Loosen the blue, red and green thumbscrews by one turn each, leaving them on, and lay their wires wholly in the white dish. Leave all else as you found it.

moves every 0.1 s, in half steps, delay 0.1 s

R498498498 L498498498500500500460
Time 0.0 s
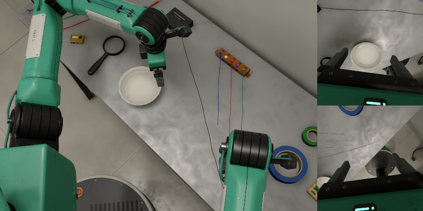C566 R524711292500600500509500400110e502670203 L475731380499600500509500400110e396694424

L504500500500498500460
L514502504500494500460
L532506513500488500460
L551512522500480500460
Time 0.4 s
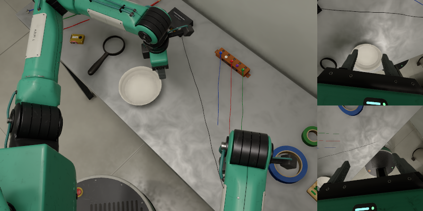C566 R524711293500600499509499400110e502670203 L477731381499600500512500401052e397693424

L571518530500472498477e548470493
L585524537500468498500e558474492
L593526541500466498500e568474488
L595524543502464498500
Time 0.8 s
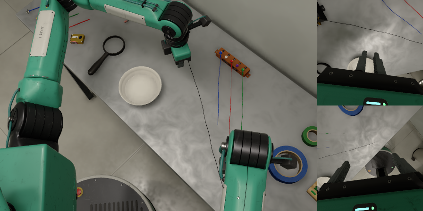C566 R524711293500600499509499400110e502670203 L493736388499600499532500405018e405687423

L595522541502464498500
L595524541500464498500
L589524539500466498500
L581522536500470498500e573480472
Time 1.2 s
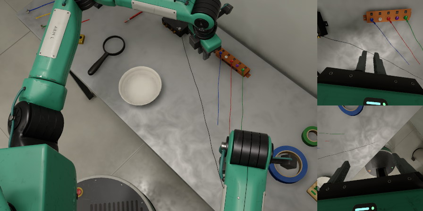C566 R524711293500600499509499400110e502670203 L513742397499600499555500416018e420682420

L569516528502474498500
L555510524502478498500
L538508515500484498500
L524506511500490498500
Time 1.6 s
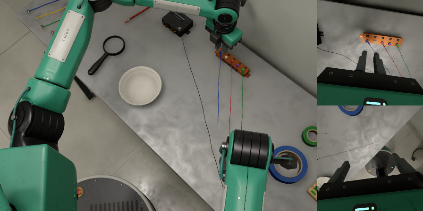C566 R524711292500600499509500400110e502670203 L526745404499600500568500427018e433679415

L512500504
L504498500
L500496498
hold
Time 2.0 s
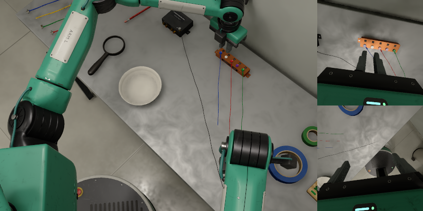C566 R524711293500600499509500400110e502670203 L529746405500600500571500429018e436680414

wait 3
L496494496
L494494496
hold
hold
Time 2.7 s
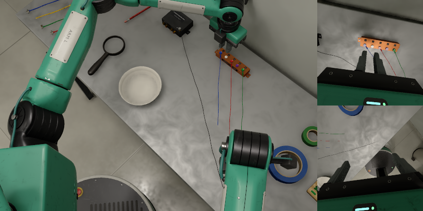C566 R524711293500600499509500400110e502670203 L528746405500600500571500429018e436679414

hold
L498504500500518500500
L496510502500542500500
L492522508502574500500e500510502
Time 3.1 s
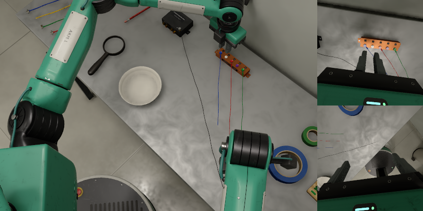C566 R524711293500600499509500400110e502670203 L528747405500600500560500420018e435681414

L490528510502598498500e498512504
L490532512500608500500e498518504
L492530512500606500500e504520502
L494528508500596500500e506516500
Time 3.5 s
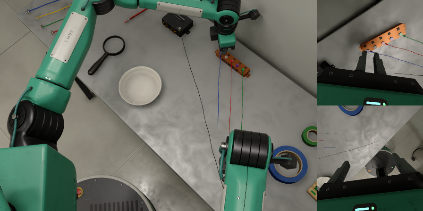C566 R524711293500600499509499400110e502670203 L527754408500600500492500400018e434684415

L494524504502584498500e506512500
L496518500502566498500
L496516500500554500500
L498510498500536500500
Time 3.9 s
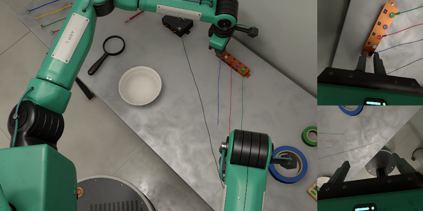C566 R524711293500600499509500400110e502670203 L526758408500600500448500415018e434685416

L498504498500522500500
L498502498500510500500
hold
hold
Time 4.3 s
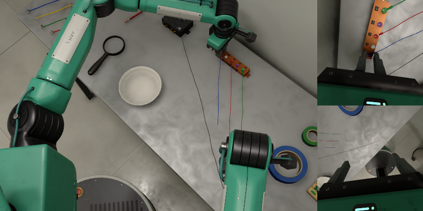C566 R524711292500600500509500400110e502670203 L526759409500600500436500423018e434686416

L498498498
L498496498502500500482
L498494498
hold
hold
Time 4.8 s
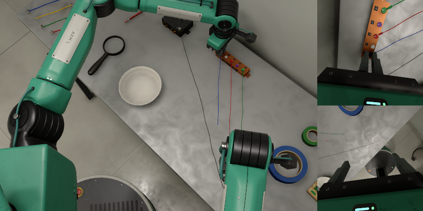C566 R524711293500600499509499400110e502670203 L526759408500600500436500424008e434686416

L498494498500492500500
L498496498500460500500
L498496498500424500500e506494496
L498496498500398500500
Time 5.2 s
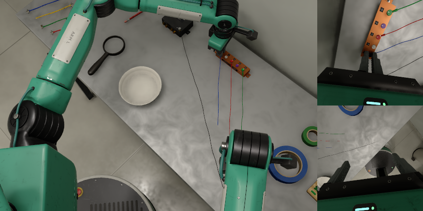C566 R524711293500600499509500400110e502670203 L526759408500600500451500413008e434686416

L498496498500384500500e506494496
L498496498500378500500
L498496498500376500500
L498496498498376500500
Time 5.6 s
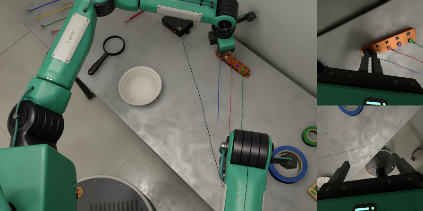C566 R524711293500600499509499400110e502670203 L526759409500600500541500409008e434685415

L498496498498376500500
L498496498500376500500
L498496498500376500500
L498496496500378500500e506496496
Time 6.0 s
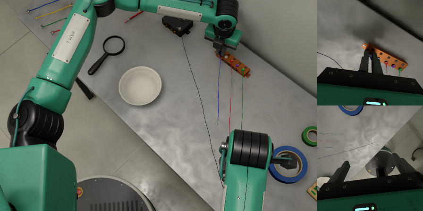C566 R524711293500600499509500400110e502670203 L526759409500600500597500475008e434686416

L498496496500376500500
L498496496500378498500
L498496498500382498500
L500496498500402500500
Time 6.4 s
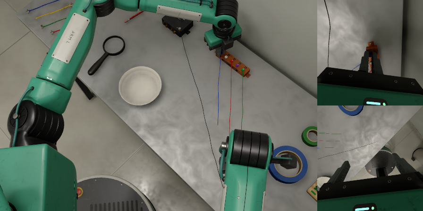C566 R524711293500600499509499400110e502670203 L526759409500600500581500558008e434686416

L500496498500428500510
L500496496500460500500
hold
hold
